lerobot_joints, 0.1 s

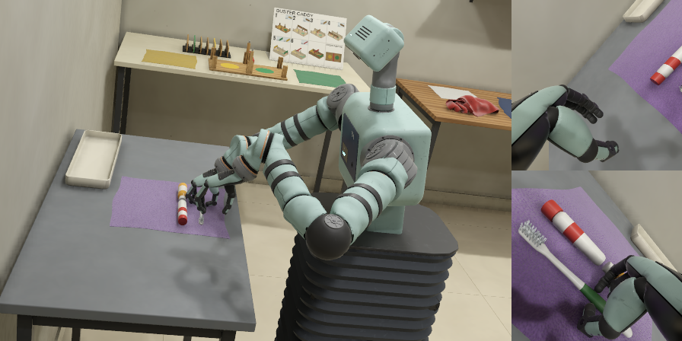R joints 52 25 -50 111 60 -124 111, 477 -31 -1, -1 0 -100, 100 -1 -1, 12, tips 14 21 91, 15 53 92, 5 38 53. L joints 52 65 -34 133 87 -113 103, 459 209 114, 1 -1 -100, -100 0 -1, 37, tips 13 -14 104, 17 -64 105, 4 -65 105. Torso joints 226. Base. Camera 583 1605 811, -13 -91 -38, -98 8 16
{"right_j1.pos": 52.2, "right_j2.pos": 24.7, "right_j3.pos": -50.4, "right_j4.pos": 111.1, "right_j5.pos": 59.7, "right_j6.pos": -123.5, "right_j7.pos": 110.9, "right_grip.pos": 14, "right_thumb_x.pos": 14.3, "right_thumb_y.pos": 21.0, "right_thumb_z.pos": 91.1, "right_index_x.pos": 14.7, "right_index_y.pos": 52.7, "right_index_z.pos": 91.8, "right_middle_x.pos": 5.0, "right_middle_y.pos": 37.8, "right_middle_z.pos": 52.6, "left_j1.pos": 52.2, "left_j2.pos": 65.2, "left_j3.pos": -34.0, "left_j4.pos": 132.9, "left_j5.pos": 86.7, "left_j6.pos": -112.5, "left_j7.pos": 103.2, "left_grip.pos": 46, "left_thumb_x.pos": 13.0, "left_thumb_y.pos": -14.4, "left_thumb_z.pos": 104.1, "left_index_x.pos": 17.4, "left_index_y.pos": -64.1, "left_index_z.pos": 105.5, "left_middle_x.pos": 3.9, "left_middle_y.pos": -64.8, "left_middle_z.pos": 105.3, "t1.pos": 226.3, "forward.pos": 0.0, "left.pos": 0.0, "turn_left.pos": 0.0}

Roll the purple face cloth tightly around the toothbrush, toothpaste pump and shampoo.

{"right_j1.pos": 52.5, "right_j2.pos": 24.6, "right_j3.pos": -49.7, "right_j4.pos": 111.5, "right_j5.pos": 60.8, "right_j6.pos": -124.8, "right_j7.pos": 111.4, "right_grip.pos": 14, "right_thumb_x.pos": 14.4, "right_thumb_y.pos": 22.5, "right_thumb_z.pos": 89.7, "right_index_x.pos": 14.3, "right_index_y.pos": 55.0, "right_index_z.pos": 91.7, "right_middle_x.pos": 5.0, "right_middle_y.pos": 36.8, "right_middle_z.pos": 57.3, "left_j1.pos": 52.9, "left_j2.pos": 64.0, "left_j3.pos": -35.4, "left_j4.pos": 133.1, "left_j5.pos": 86.1, "left_j6.pos": -113.5, "left_j7.pos": 104.8, "left_grip.pos": 47, "left_thumb_x.pos": 13.2, "left_thumb_y.pos": -15.0, "left_thumb_z.pos": 104.1, "left_index_x.pos": 17.4, "left_index_y.pos": -64.0, "left_index_z.pos": 105.5, "left_middle_x.pos": 3.9, "left_middle_y.pos": -64.8, "left_middle_z.pos": 105.2, "t1.pos": 226.3, "forward.pos": 0.0, "left.pos": 0.0, "turn_left.pos": 0.0}
